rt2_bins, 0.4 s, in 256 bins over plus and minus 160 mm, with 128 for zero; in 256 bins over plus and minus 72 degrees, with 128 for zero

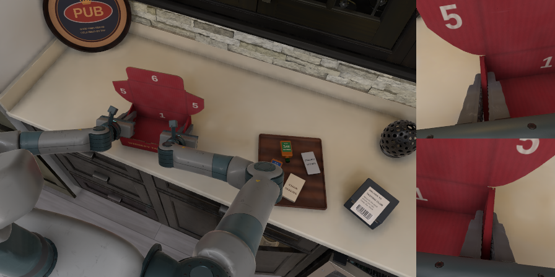R 701 -2 27, 81 3 -58, 4 -100 1, 10. L 688 227 49, 82 2 -57, 2 -100 0, 8. Base. Camera 14 -276 1151, 50 14 -85, 26 -96 -1

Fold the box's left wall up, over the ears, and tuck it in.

0 128 128 128 128 128 128 236 128 128 122 128 128 126 238 128 128 128
